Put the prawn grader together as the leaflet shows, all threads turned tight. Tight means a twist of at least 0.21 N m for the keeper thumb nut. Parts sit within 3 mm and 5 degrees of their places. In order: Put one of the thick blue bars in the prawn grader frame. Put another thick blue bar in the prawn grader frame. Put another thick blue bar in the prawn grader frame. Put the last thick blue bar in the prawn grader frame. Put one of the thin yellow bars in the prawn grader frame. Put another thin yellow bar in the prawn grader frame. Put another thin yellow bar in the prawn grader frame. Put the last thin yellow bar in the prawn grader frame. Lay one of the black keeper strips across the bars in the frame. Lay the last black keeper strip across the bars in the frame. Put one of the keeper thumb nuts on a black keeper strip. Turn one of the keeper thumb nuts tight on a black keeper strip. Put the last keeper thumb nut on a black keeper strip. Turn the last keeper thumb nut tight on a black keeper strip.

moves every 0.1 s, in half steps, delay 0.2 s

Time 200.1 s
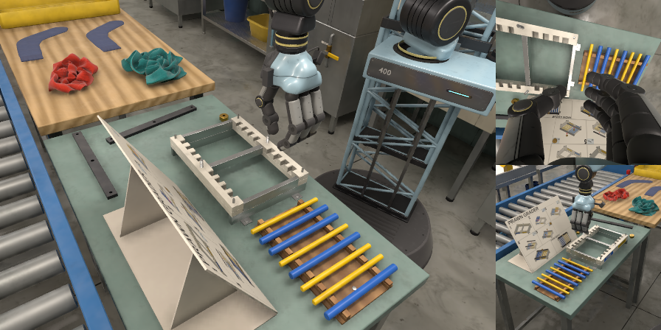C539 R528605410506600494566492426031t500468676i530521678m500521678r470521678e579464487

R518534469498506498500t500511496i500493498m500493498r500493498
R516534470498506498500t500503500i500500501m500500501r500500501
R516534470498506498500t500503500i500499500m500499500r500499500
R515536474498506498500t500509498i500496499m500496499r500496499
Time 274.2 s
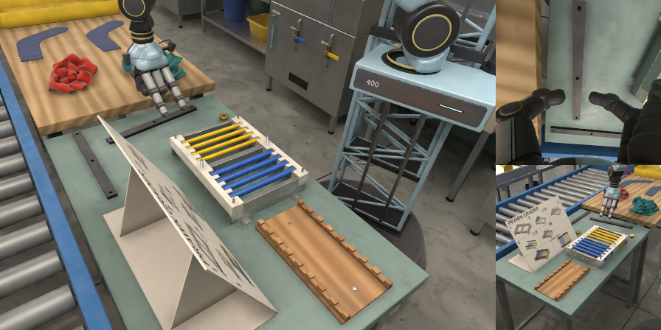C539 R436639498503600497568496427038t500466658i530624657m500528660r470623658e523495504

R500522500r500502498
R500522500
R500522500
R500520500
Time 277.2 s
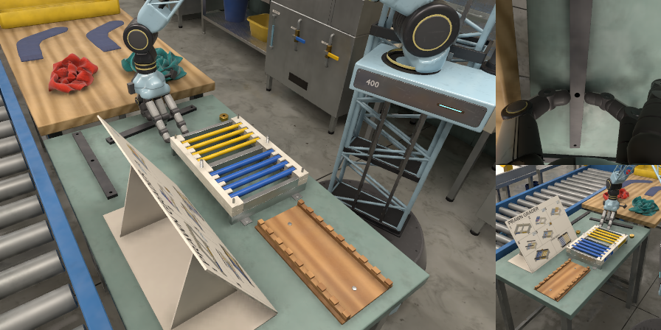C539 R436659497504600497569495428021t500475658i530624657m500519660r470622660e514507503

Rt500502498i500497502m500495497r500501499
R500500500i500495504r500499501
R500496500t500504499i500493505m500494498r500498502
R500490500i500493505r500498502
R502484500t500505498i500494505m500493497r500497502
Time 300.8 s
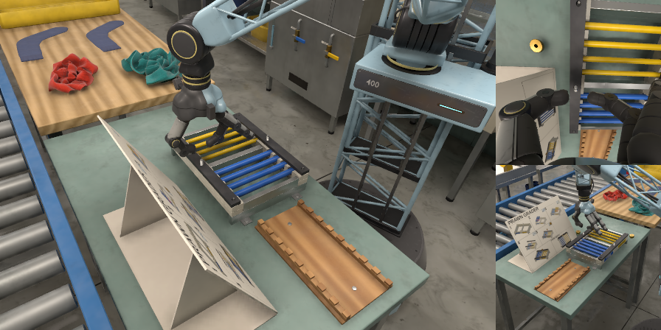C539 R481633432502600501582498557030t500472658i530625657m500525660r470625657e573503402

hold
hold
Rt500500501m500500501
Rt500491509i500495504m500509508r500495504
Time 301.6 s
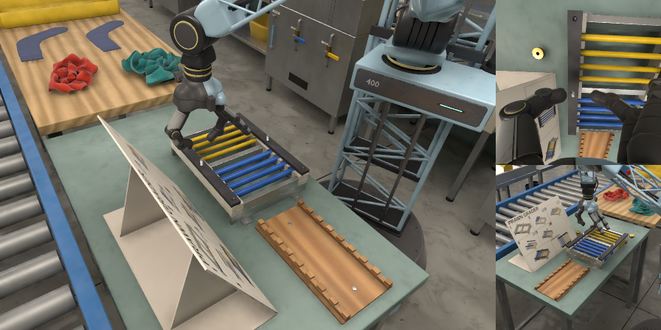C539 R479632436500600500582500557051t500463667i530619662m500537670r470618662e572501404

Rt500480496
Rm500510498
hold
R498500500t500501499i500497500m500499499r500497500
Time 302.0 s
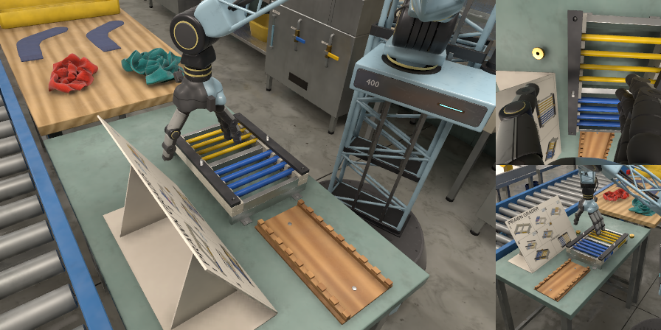C539 R479632436500600500582500557148t500412677i530592677m500584679r470592678e572501404

R494500501t500506500i500493500m500492500r500494500
R488500504t500509500i500491500m500490500r500492500
R486500504t500510500i500490500m500490500r500491500
R484500504t500510500i500490500m500490500r500490500
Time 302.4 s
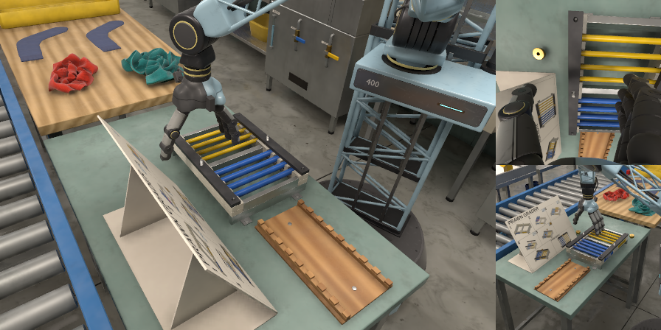C539 R479632436500600500582500557150t500411676i530587678m500585678r470587678e572501404

R484500504t500508500i500490500m500490500r500490500
R482500504t500507500i500490500m500489500r500490500
R480500505t500506500i500490500m500489500r500490500
R478500505t500507500i500489500m500489500r500489500
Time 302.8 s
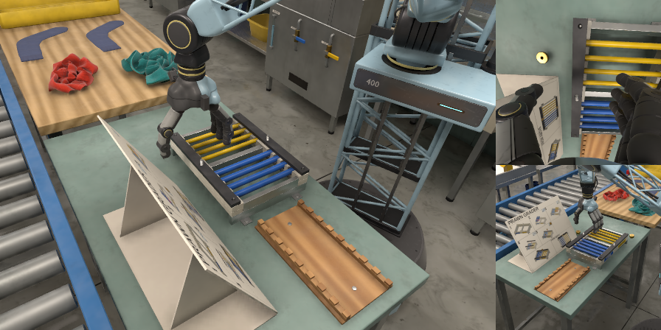C539 R476632437500600500582500557126t500423676i530574678m500572678r470574678e569502404

R476500503t500507499i500489500m500489500r500489500
R476500499t500508499i500489500m500489500r500489500
R475500495t500509499i500489500m500489500r500489500
R473500494t500509500i500488500m500489500r500489500
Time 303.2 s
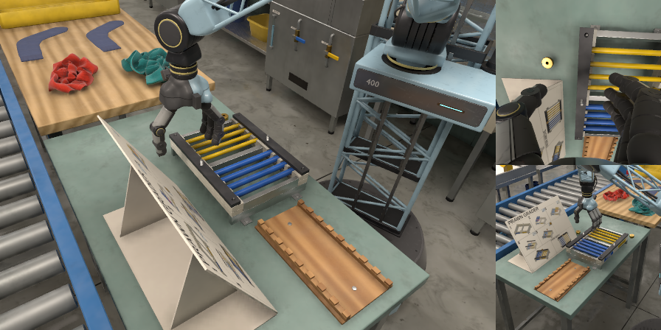C539 R471632437500600500582500557105t500430676i530561678m500558678r470561678e566504405

R471500494500502500500t500510500i500488500m500489500r500489500
R471500494t500510500i500488500m500488500r500488500
R471500492t500510500i500489500m500488500r500488500
R471500492t500510500i500489500m500489500r500488500
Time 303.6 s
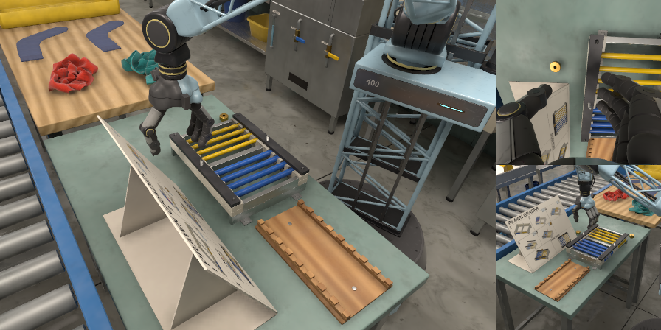C539 R465632436500600500582500557082t500440676i530547678m500545678r470548678e562507406

R471500492t500511500i500490500m500495500r500489500
R473502492t500512500i500495500m500496500r500494500
R473506492t500512500i500496500r500496500e484522498
R473510492t500512500
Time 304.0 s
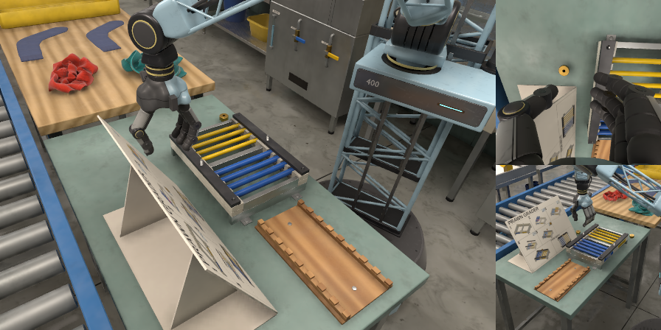C539 R459632435500600500582500557057t500452676i530534678m500532678r470534678e558510406

R475514493t500503499i500497499m500497499r500497499
R479516495t500511497i500493498m500493498r500493498
R485520496t500502500i500500501m500500499r500501500
R487520496t500502500i500500501m500501500r500501500
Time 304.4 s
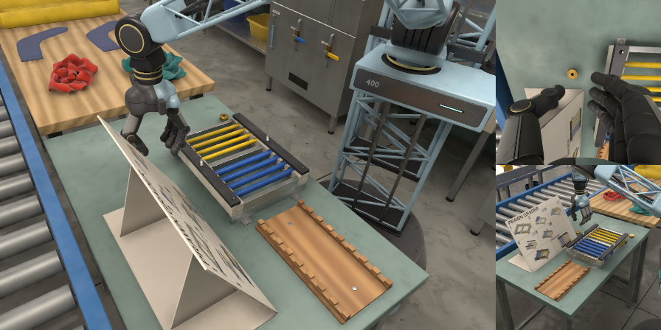C539 R453634433500600500582500557043t500464676i530530678m500530678r470530678e554515406

R490522497t500509498i500497499m500497499r500497499
R492522499t500501501i500502500m500502501r500502501
R496520499r500502501
R498518498
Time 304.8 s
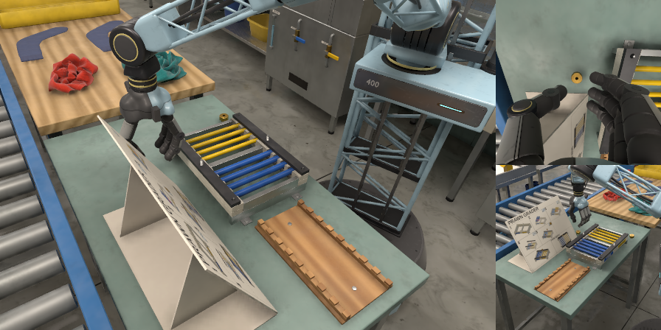C539 R450638432500600500582500557036t500468675i530527678m500528677r470528677e551519406

R498518498
R498518498r500501500
R500516500
R500514500
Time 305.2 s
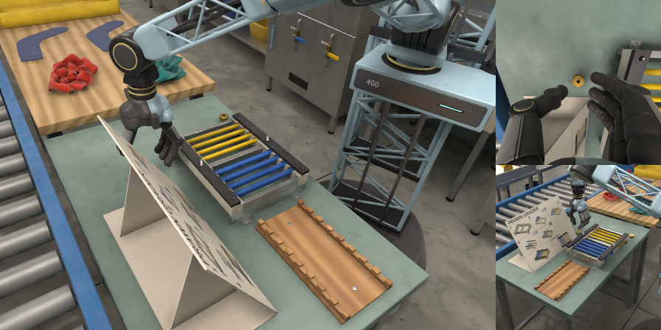C539 R449643432500600500582500557038t500468676i530530678m500530678r470529678e549521406

R500514502
R500512502
R500510500
R500508500
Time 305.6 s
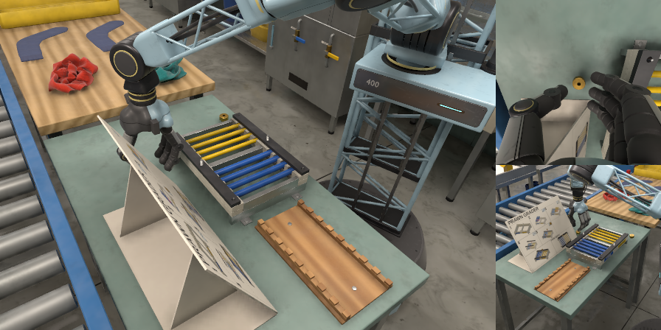C539 R449646432500600500582500557038t500468676i530530678m500530678r470530678e548523406

R500506500
hold
hold
R500502500
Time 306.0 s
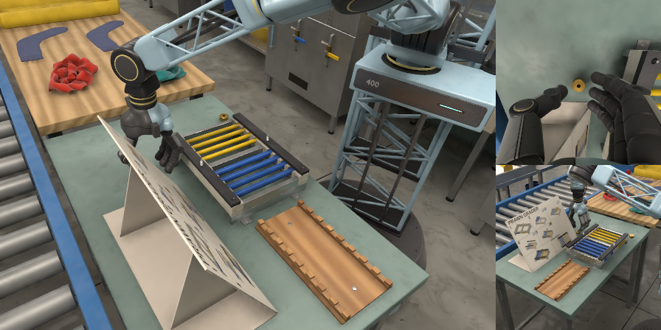C539 R449648432500600500582500557038t500468676i530530678m500530678r470530678e548524406

R502518500e497516494
R502534502
R502538500
R500528502
R500516500
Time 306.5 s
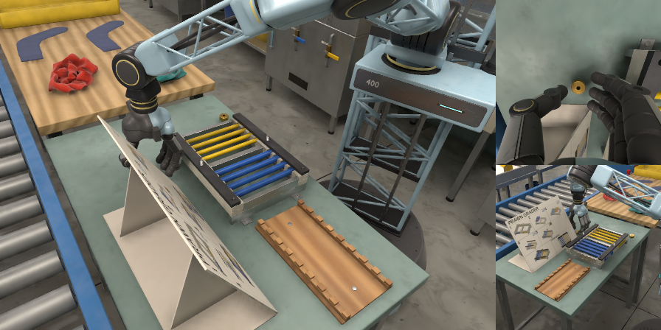C539 R449652432500600500582500557038t500468676i530530678m500530678r470530678e547526405

hold
hold
hold
Rt500504500i500497500m500496500r500496500
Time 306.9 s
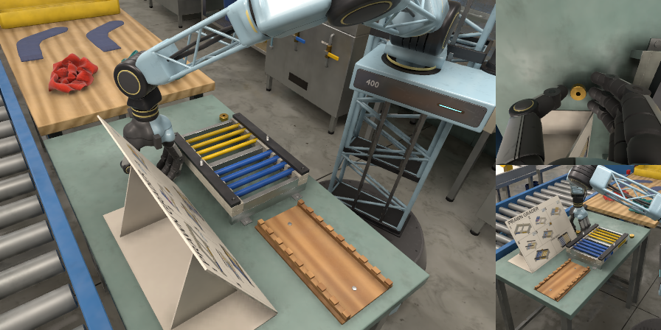C539 R449656432500600500582500557038t500468676i530530678m500530678r470530678e546529405

Rt500505500i500495500m500495500r500495500
Rt500505500i500495500m500495500r500495500
Rt500505500i500495500m500495500r500495500
Rt500505500i500495500m500495500r500495500
Rt500504498i500498499m500498499r500498499
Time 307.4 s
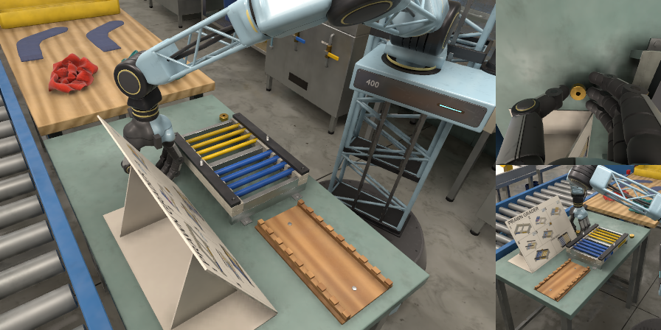C539 R449656432500600500582500557030t500472676i530526678m500525678r470526678e546528405

Rt500514495i500494498m500493498r500494498
Rt500522490i500491496m500488495r500490496
R500496500t500521491i500491497m500486495r500490497
R500490500t500518493i500492498m500481494r500492498
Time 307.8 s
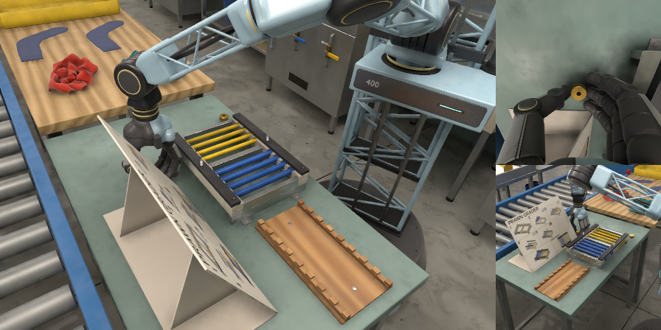C539 R449656432500600500582500557025t500476675i530521677m500524678r470521677e546528405

R500478500t500513495i500496499m500477493r500497499
R502464500t500511497i500499500r500499500
R502446500t500508498i500501501m500481495r500501501
R500428500t500506498i500502501m500483495r500502501e518466502
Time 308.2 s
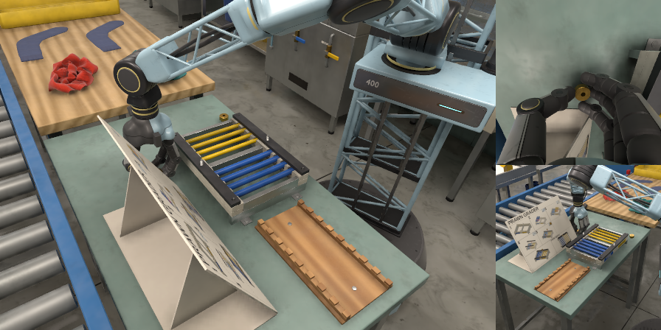C539 R449654432500600500582500557023t500483673i530511674m500529679r470511674e546527405

R509416505t500505499i500504502m500485496r500503501
R528412510t500502500i500504502m500486497r500504502
R555432519t500501500i500504502m500488497r500505502
R583466529t500501499i500504501
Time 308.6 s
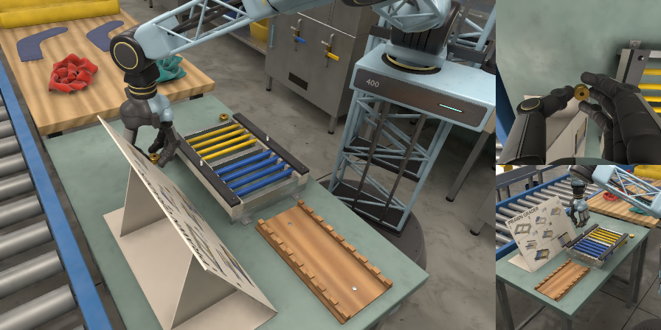C539 R451637432499600500582500557024t500481675i530514676m500528679r470513675e553515406

R600492535502502498500t500501500i500504501m500491498r500504501e560452494
R604500537t500501500m500493498e560456494
R589502531502482498500m500492497e547456504
R561500522502450498500t500503499e527456519
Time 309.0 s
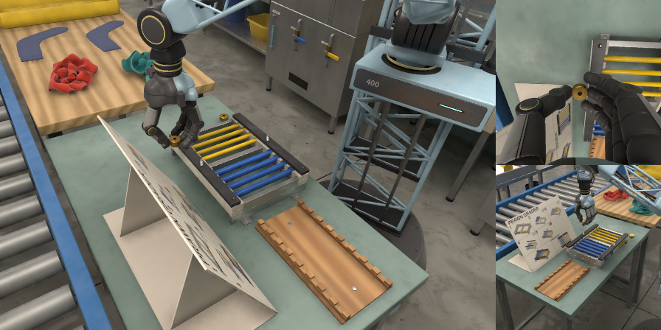C539 R466630438499600500583501556025t500477676i530518677m500525679r470517677e563506406

R536500515502428498500e512458529
R527500508502420498500t500505498m500493498e503458536
R523500509500420500500t500506498i500499500r500499500e501458538
R521500509500420500500t500507498m500492498
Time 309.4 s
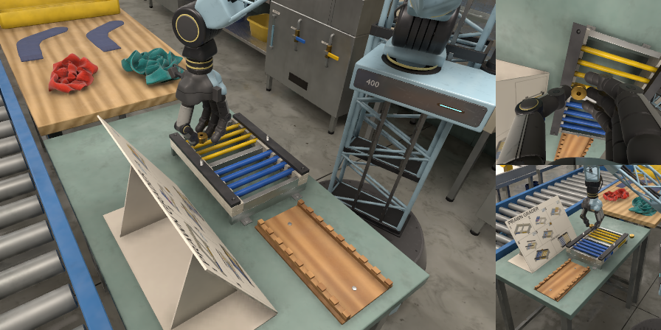C539 R480631443500600500561500579025t500475676i530519677m500524678r470519677e570496410

R521500507502420500500
R521498507502418498500t500507498m500491498r500499500
R521498507500418498500t500506498m500492498
R519500508500420500500t500505499
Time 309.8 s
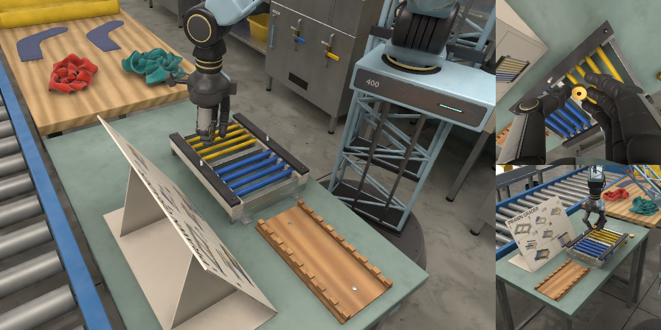C539 R485631444500600500506500600025t500476676i530518677m500524679r470518677e570487418

R519500506500420500500t500504499i500501500m500492498r500501500
R519498506500418500500t500503499m500493498
R517498508500418500500t500502499m500494498e497474541
R517500508500420498500i500501500r500501500e497478539
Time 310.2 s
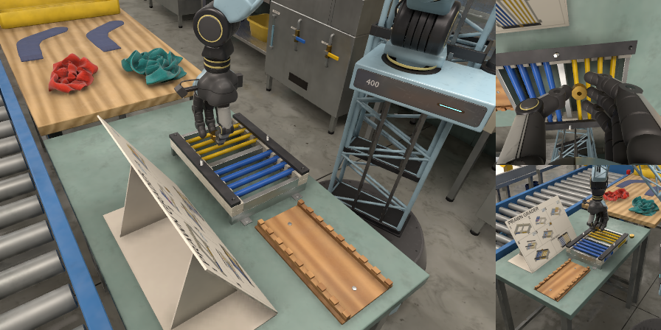C539 R490631446500600500447500585025t500476676i530518677m500525679r470518677e569479429

R515500504500438498500e496484533
R506498501500470500500t500505498i500499500m500492498e498490518
R502498500t500507498r500498500
Rt500508497i500498499m500491497r500498499
